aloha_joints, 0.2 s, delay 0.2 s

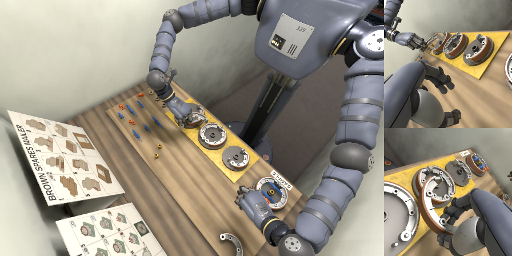R joints 66 41 -82 83 109 -69 -80, 494 -144 124, 1 -1 -100, -38 92 -1, 17, tips 15 30 124, 24 64 125, 7 61 125, -10 42 56, -22 42 51. L joints 54 31 -34 45 92 -106 -113, 566 275 145, 1 -24 -97, 44 87 -21, 35, tips 15 -21 124, 24 -72 125, 6 -72 125, -10 -40 66, -21 -39 60. Torso joints 787. Base. Camera 806 239 800, -39 -40 -83, -75 66 3
[0.940, 0.537, -0.592, 0.780, 1.609, -1.844, -1.974, 0.37, 0.015, -0.021, 0.124, 0.024, -0.072, 0.125, 0.006, -0.072, 0.125, -0.010, -0.040, 0.066, -0.021, -0.039, 0.060, 1.146, 0.714, -1.435, 1.455, 1.905, -1.211, -1.394, 0.18, 0.015, 0.030, 0.124, 0.024, 0.064, 0.125, 0.007, 0.061, 0.125, -0.010, 0.042, 0.056, -0.022, 0.042, 0.051, 0.787, 0.000, 0.000, 0.000]

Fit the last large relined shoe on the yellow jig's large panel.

[0.940, 0.539, -0.592, 0.784, 1.609, -1.844, -1.972, 0.37, 0.016, -0.022, 0.124, 0.024, -0.072, 0.125, 0.006, -0.072, 0.125, -0.010, -0.040, 0.066, -0.021, -0.039, 0.060, 1.123, 0.866, -1.445, 1.484, 1.955, -1.391, -1.739, 0.02, 0.017, 0.051, 0.116, 0.022, 0.052, 0.122, 0.006, 0.051, 0.120, -0.011, 0.043, 0.055, -0.022, 0.042, 0.051, 0.786, 0.000, 0.000, 0.000]
